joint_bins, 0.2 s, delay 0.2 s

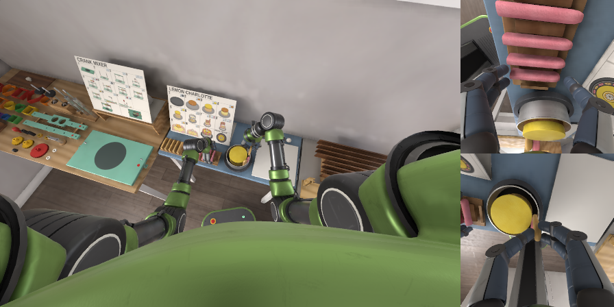R joints 2 0 111 38 -103 107, 462 -172 177, 1 -5 -100, -12 -99 5, 5, tips 0 -11 145, 12 10 147, -12 11 147. L joints -15 3 83 20 -49 167, 508 46 40, -9 -19 -98, 91 -41 0, 88, tips 0 53 146, 12 -53 147, -12 -53 147. Torso joints 770. Base. Camera 93 -9 933, 41 -6 -91, -14 -99 0

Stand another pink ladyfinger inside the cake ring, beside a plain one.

127 127 120 126 134 120 0 128 128 128 128 128 128 128 128 128 128 128 127 128 129 128 163 128 127 128 128 130 128 128 129 128 128 128 128 128
